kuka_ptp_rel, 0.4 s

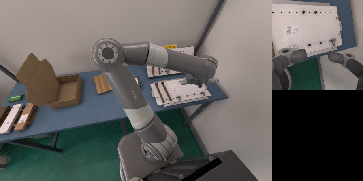R joints -27 49 -113 136 63 65 -36, 294 -416 231, 29 -51 -81, -39 -84 39, 40, tips 0 -33 158, 30 122 159, 0 30 160, -30 124 157. Torso joints 735. Base. Head -23 53. Camera 9 128 746, 56 -24 -79, -39 -92 0

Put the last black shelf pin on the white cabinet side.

END
